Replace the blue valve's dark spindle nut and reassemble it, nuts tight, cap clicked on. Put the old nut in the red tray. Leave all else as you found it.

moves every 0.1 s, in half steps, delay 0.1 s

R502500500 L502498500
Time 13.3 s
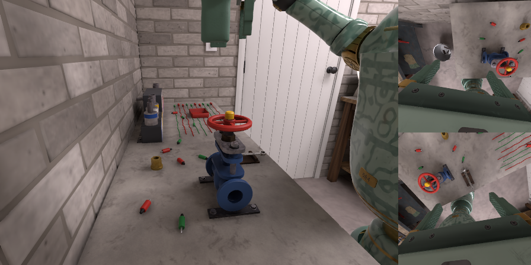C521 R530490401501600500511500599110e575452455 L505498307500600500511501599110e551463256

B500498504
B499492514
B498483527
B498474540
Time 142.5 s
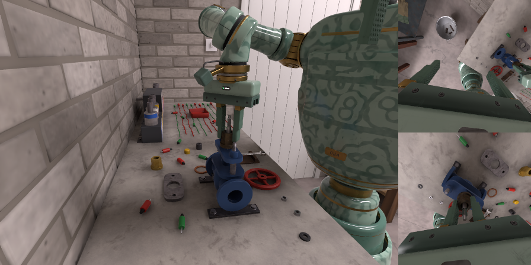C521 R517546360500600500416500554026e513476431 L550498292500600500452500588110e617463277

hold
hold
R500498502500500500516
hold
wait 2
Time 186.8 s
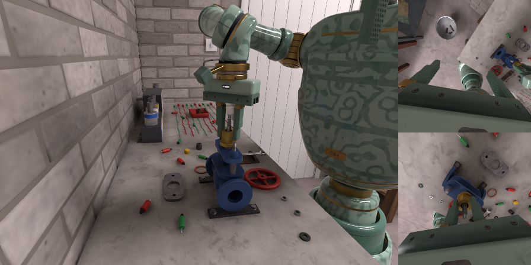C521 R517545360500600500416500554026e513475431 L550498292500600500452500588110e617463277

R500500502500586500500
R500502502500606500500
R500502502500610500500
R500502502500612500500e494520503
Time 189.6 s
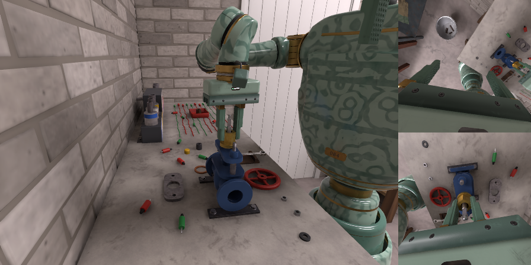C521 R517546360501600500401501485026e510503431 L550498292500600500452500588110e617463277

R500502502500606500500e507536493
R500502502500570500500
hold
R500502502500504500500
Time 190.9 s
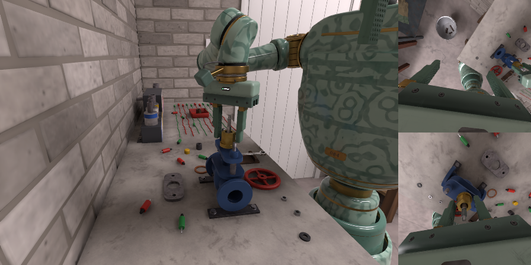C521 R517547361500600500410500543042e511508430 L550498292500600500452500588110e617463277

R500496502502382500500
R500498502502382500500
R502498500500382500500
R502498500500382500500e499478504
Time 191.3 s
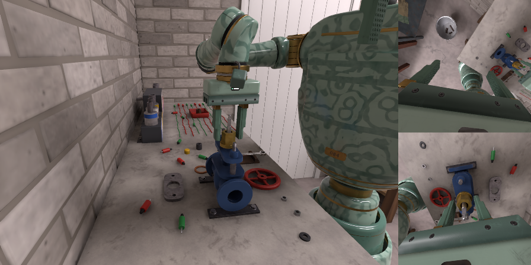C521 R517546361500600500409500458042e510501432 L550498292500600500452500588110e617463277

R502500500500382500500
R500500500500382500500
R500498500500382500500
R500498502500380500500
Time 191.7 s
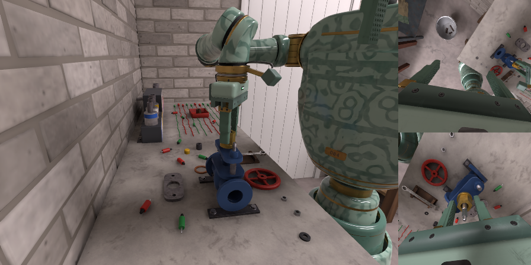C521 R517546360500600500466500406042e510497432 L550498292500600500452500588110e617462277

R502498502500380500500
R502498500500382500500
R500498500500382500500
R500498500500382500500
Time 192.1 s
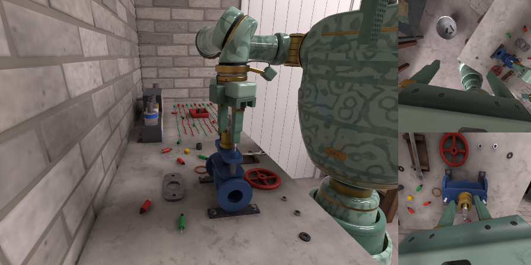C521 R517546360500600500552500415042e510491432 L550498292500600500452501588110e617463277

R500498500500382502500
R502498502500380502500
R502498502500380500500
R500498500500382498500
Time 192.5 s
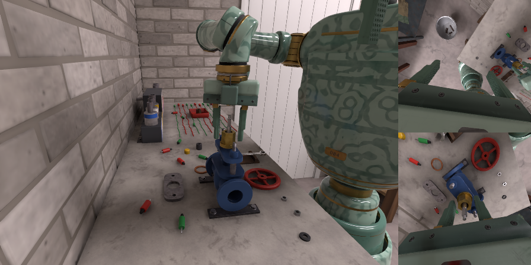C521 R517546360499600500599501488042e510486432 L550498292500600500452500588110e617462277

R500500500502382500500
R500500500500382500500
R502498502500382500500
R502498502500380500500
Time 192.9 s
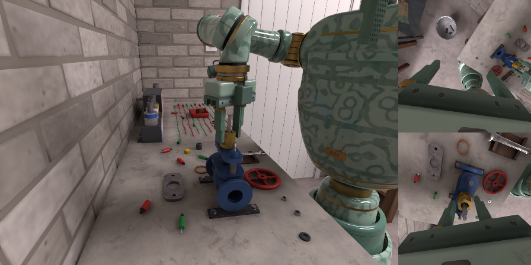C521 R517546360500600500572500570042e511482432 L550498292500600500452500588110e617462277

R502500500500380500500
R500498500500382500500
R500498502502382500500
R500500502502380502500
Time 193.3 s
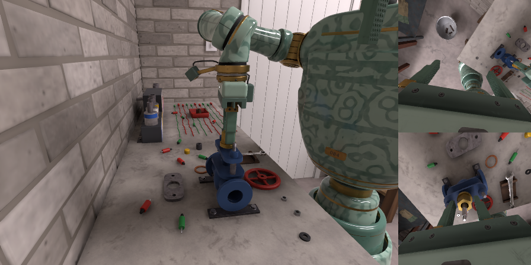C521 R517546360500600500490500600042e512478432 L550498292500600500452500588110e617462277

R500500500500380500500
R500498500500404500500
R500498500500452500500
R502498502500486500500
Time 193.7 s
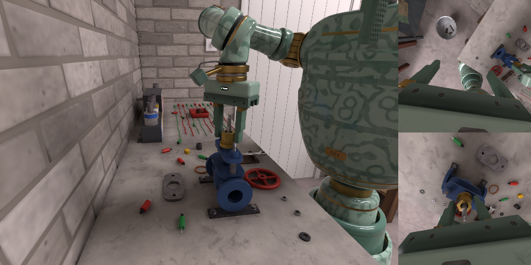C521 R517546360500600500420500560042e513476431 L550498292500600500452500588110e617462277

hold
hold
hold
R500500500500502500473
hold
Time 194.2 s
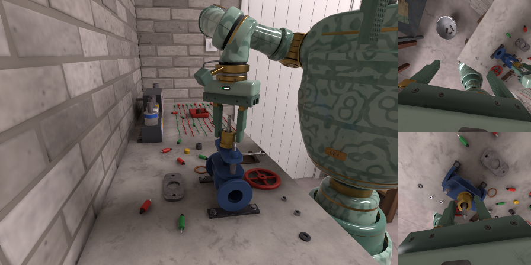C521 R517546360500600500416500555042e513476431 L550498292500600500452500588110e617462277

hold
hold
R500500502500522500500
R500500502500568500500e496512503
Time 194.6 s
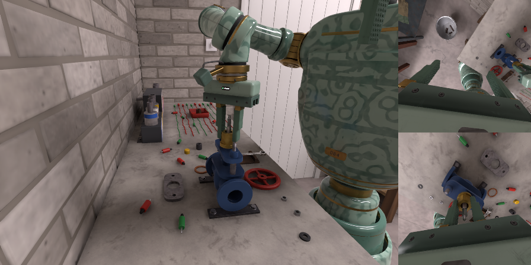C521 R517546360500600500416500555026e513476431 L550498292500600500452500588110e617462277

R500500502500604500500
R500500502500618500500
R502500502500620500500
R502500502500620500500
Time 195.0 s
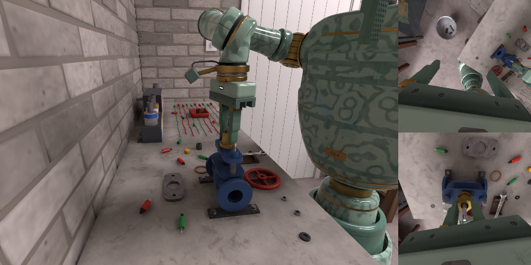C521 R517546360500600500480500598026e512479432 L550498292500600500452500588110e617463277

R502500502500618500500
R502500500498618500500
R502500500498618500500e495522505
R502500500498620500500
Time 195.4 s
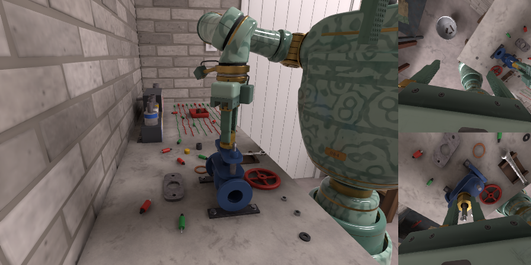C521 R517546360500600500564500577026e511482432 L550498292500600500452500588110e617463277

R500500500498620500500
R500500500498618500500
R500500500498618500500
R500500500498620502500
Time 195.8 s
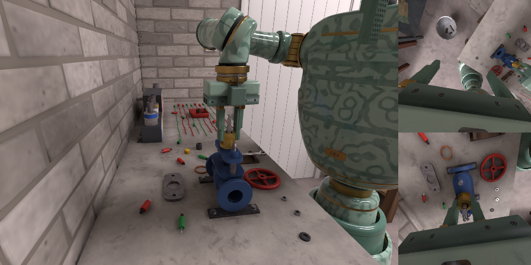C521 R517547360500600500600499509026e510485432 L550498292500600500452500588110e617463277

R500500500498620502500
R500500500498618502500e497528505
R500500500498618502500
R500500500498620502500
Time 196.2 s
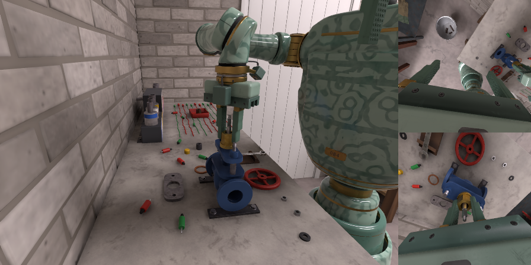C521 R517547360501600500569500428026e510490432 L550498292500600500452500588110e617463277

R500500500498620502500
R500500500500618502500
R500500502500618502500
R500500502500618502500
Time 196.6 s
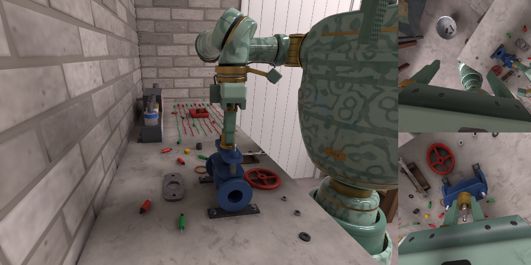C521 R517547360501600500487500401026e510495432 L550498292500600500452500588110e617463277

R500500502500620502500
R500500502500620502500e503534493
R500500502500618502500
R500500502500618502500
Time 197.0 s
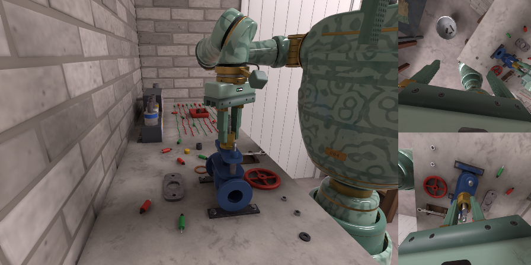C521 R517547360501600500414501449026e510502432 L550498292500600500452500588110e617463277

R500500502500618502500
R500500502500618502500
R500500502500596500500
R500500502500550502500
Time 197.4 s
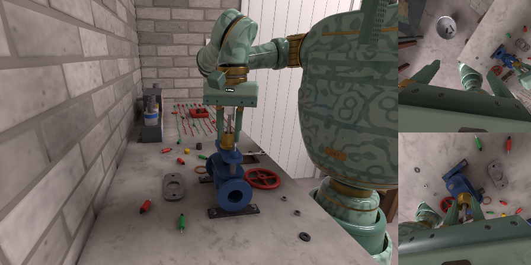C521 R517547361501600500406500535026e511508430 L550498292500600500452500588110e617463277

R500500502500514502500
hold
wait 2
R500500502500500502516
hold
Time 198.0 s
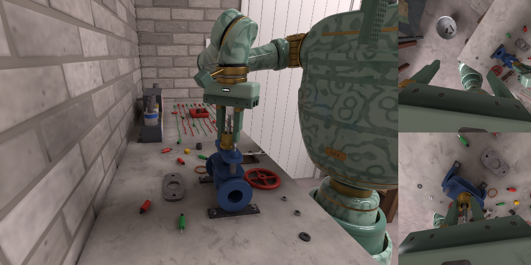C521 R517547361501600500417500555026e511510430 L550498292500600500452500588110e617463277

hold
hold
hold
hold
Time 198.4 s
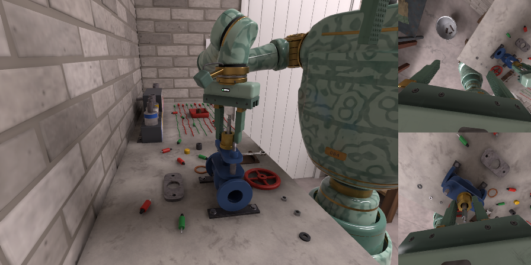C521 R517547361500600500417500555042e511510430 L550498292500600500452500588110e617463277

R502498500500476500500
R502498500500430500500
R500498502500394500500
R500498502500382500500
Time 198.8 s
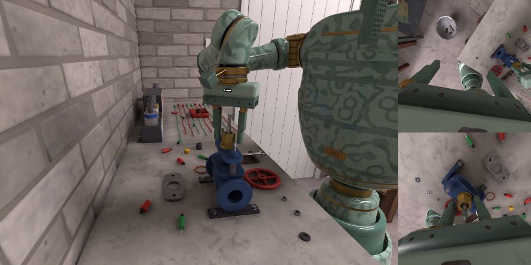C521 R517547361500600500406500534042e511508430 L550498292500600500452500588110e617463277

R500498500500382500500
R502498500502382500500
R502498500500382502500
R500498500500382500500e499478504
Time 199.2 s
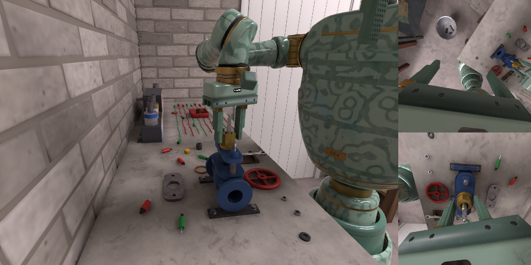C521 R517547361500600500415500448042e510501432 L550498292500600500452501588110e617463277

R500498502500382500500
R500498502500382500500
R502498500500380500500
R502498500500380500500
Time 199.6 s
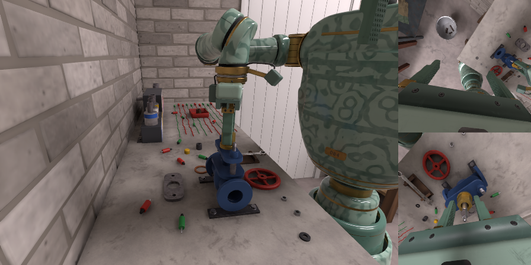C521 R517547361500600500487500401042e510496432 L550498292500600500452501588110e617462277

R502500500500382500500
R500498502500382502500
R500498502500382502500
R500498500500382500500
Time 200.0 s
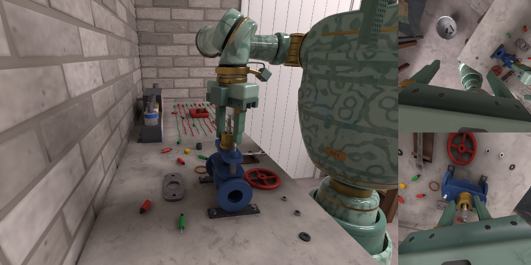C521 R517547360500600500570500428042e510490432 L550498292500600500452501588110e617462277

R502500500502382500500
R502498500502380500500
R502498500500380500500
R500498502500382500500
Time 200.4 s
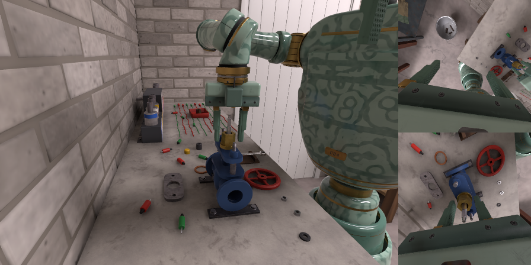C521 R517547360500600500600500510042e511485432 L550498292500600500452501588110e617462277

R500498502500382500500
R500498500500380500500
R500500500502380500500
R502500502502382500500
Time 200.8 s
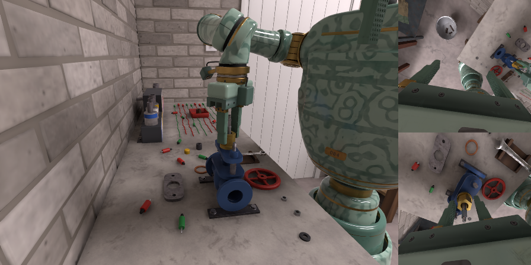C521 R517547360500600500544500590042e511480432 L550498292500600500452501588110e617462277

R502498502500382500500
R500498502500382500500
R500498500500382500500
R500498500502380500500
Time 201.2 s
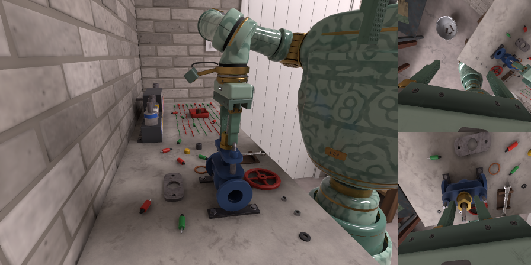C521 R517547361500600500458500591042e512477432 L550498292500600500452501588110e617462277

R500500500500404500500
R502500502500450500500
hold
R500498500
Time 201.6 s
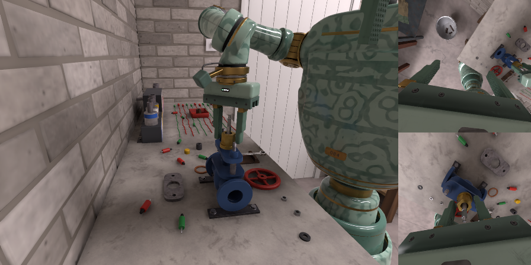C521 R517547360500600500417500555042e513476431 L550498292500600500452500588110e617462277

hold
hold
hold
R502500502500500500473
hold
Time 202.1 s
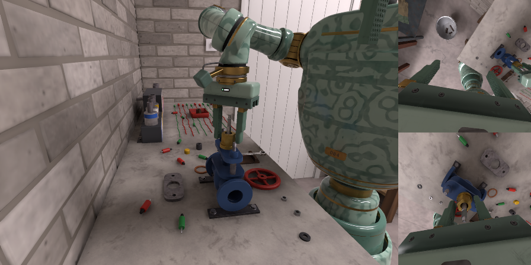C521 R517547360500600500416500555042e513476431 L550498292500600500452501588110e617462277

hold
R500498500
R500498500500524500500
R500500500500570500500e496514501
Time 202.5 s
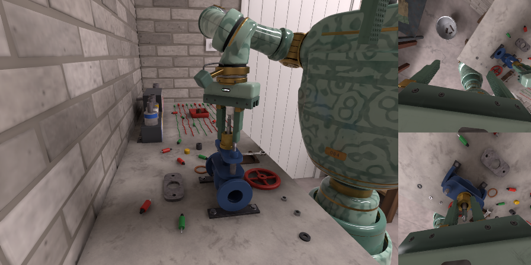C521 R517547360500600500417500556026e513476431 L550498292500600500452501588110e617462277

R500500500500604500500
R500500500500616500500
R500500500498620500500
R500500500498620500500
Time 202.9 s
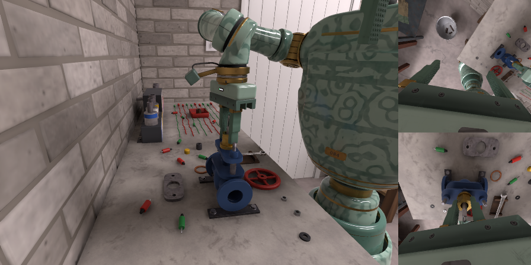C521 R517547360500600500469500595026e512479431 L550498292500600500452500588110e617463277

R500500500498618500500
R500500500498618500500
R500500500498620500500
R500500502498620500500
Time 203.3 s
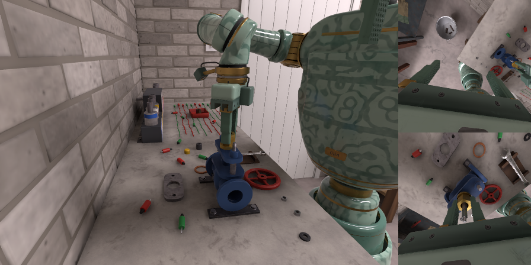C521 R517547360500600500564499577026e511482432 L550498292500600500452500588110e617463277

R500500502498618500500e495524505
R500500502498618502500
R500500502498618502500
R500500502498620502500
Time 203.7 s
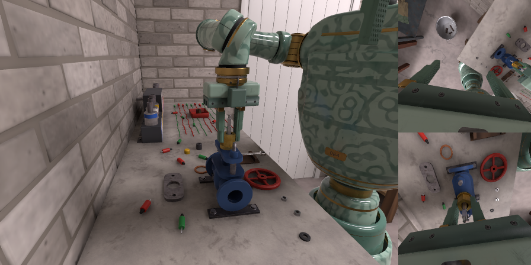C521 R517547360501600500600499509026e510486432 L550498292500600500452500588110e617463277

R500500502498620502500
R500500502498618502500
R500500502500618502500
R500500502500618502500e498530500
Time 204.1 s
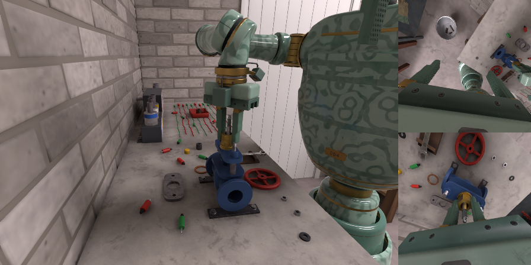C521 R517547360501600500570500428026e510490432 L550498292500600500452500588110e617463277

R502500502500620502500
R502500502500620502500
R502500502500618502500
R502500500500618502500
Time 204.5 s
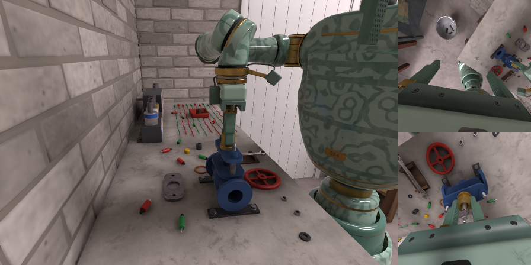C521 R517548360501600500487500401026e509496432 L550498292500600500452500588110e617463277

R500500500500618502500
R500500500500618502500
R500500500500618502500
R500500500500618502500
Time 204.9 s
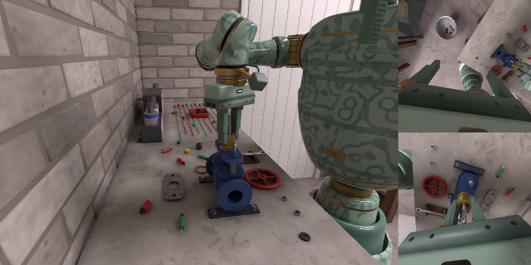C521 R517548361501600500415501448026e510502432 L550498292500600500452500588110e617463277

R500500500500620500500
R500500500498620500500e507536493
R500500500500596502500
R500500500500548500500
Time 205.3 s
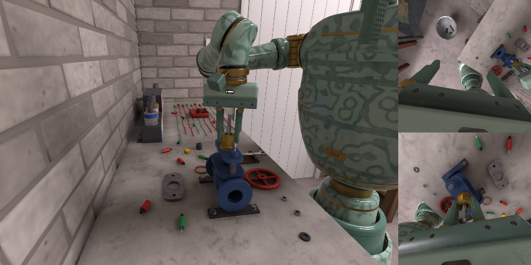C521 R517548361501600500406500535026e511508431 L550498292500600500452500588110e617463277

R500500500500514500500
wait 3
R500500500500500502516
hold
hold
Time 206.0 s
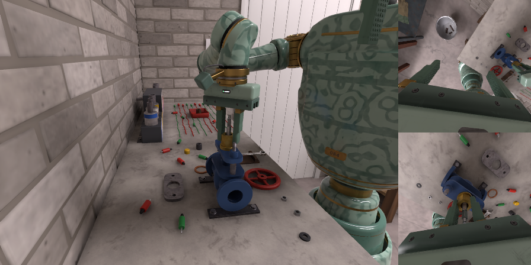C521 R517548361500600500416500554026e511510430 L550498292500600500452501588110e617463277

hold
hold
hold
R500498502500484500500
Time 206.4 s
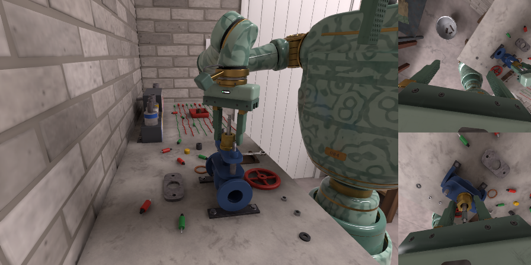C521 R517548361500600500416500554042e511510430 L550498292500600500452500588110e617463277

R500498502500446500500
R500498500500418500500
R502498500500410500500
R502498502500408500500
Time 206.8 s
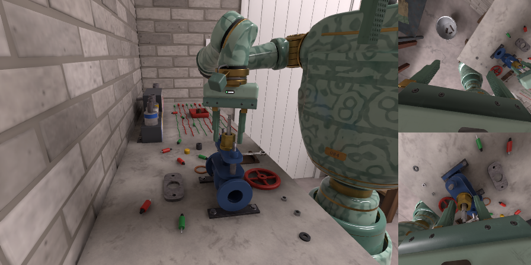C521 R517548361500600500400500504042e510506431 L550498292500600500452500588110e617463277

R502498502500408500500
R500498500500426500500
R500498500500462500500
hold
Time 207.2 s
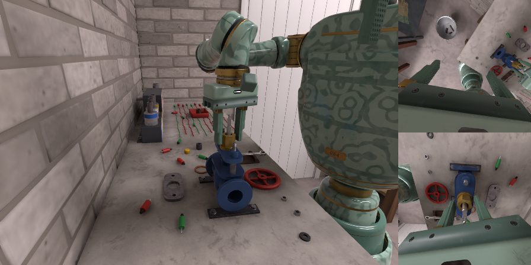C521 R517548361500600500411500455042e510502432 L550498292500600500452501588110e617463277

hold
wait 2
R502500502500500500473
hold
hold
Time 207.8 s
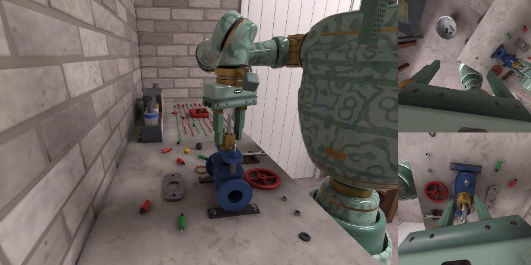C521 R517548361500600500411500454027e510502432 L550498292500600500452500588110e617463277

R500498500
R500498500500512500500e502510498
R500500500500534500500
R500500500500542500500
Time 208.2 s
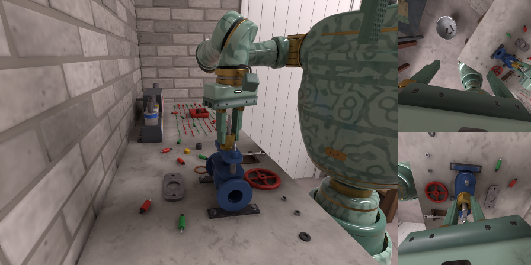C521 R517548361500600500408500460027e510504432 L550498292500600500452500588110e617462277

R500500500500526500500
hold
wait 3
R500500502500510500516
hold
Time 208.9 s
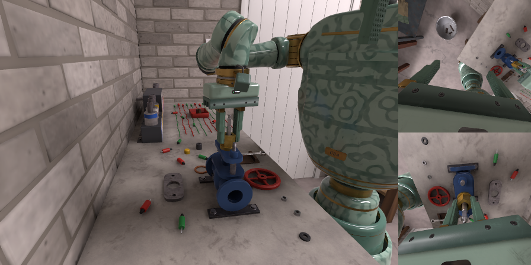C521 R517548361500600500404500471027e510504431 L550498292500600500452500588110e617463277

R500500500
hold
R502494500
R502484500
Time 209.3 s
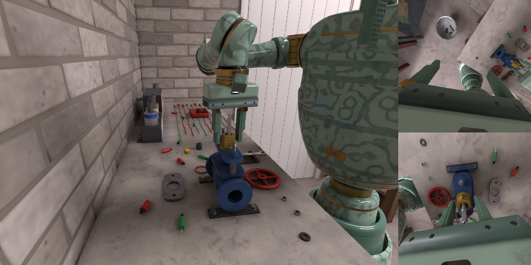C521 R517548361500600500403500475043e510505431 L550498292500600500452500588110e617463277

R500472502
R499462506
R494460517500496500500
R483472537500492500500
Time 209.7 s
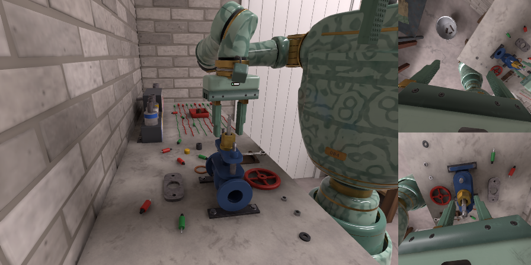C521 R516542361500600500403500475043e510500433 L550498292500600500452500588110e617462277

R471492559500488500500
R463510576500482500500
R462528581500478500500
R465548574500476500500
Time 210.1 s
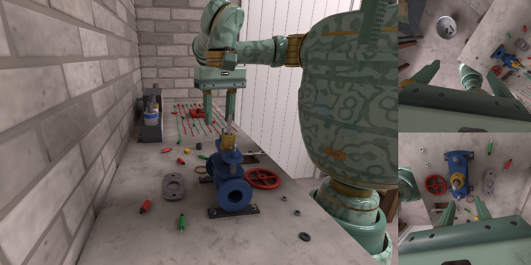C521 R511540373500600500406500466043e508499443 L550498292500600500452500588110e617463277

R469566563502476500500
R477580550502476500500
R483590535500478500500
R489594522500480500500
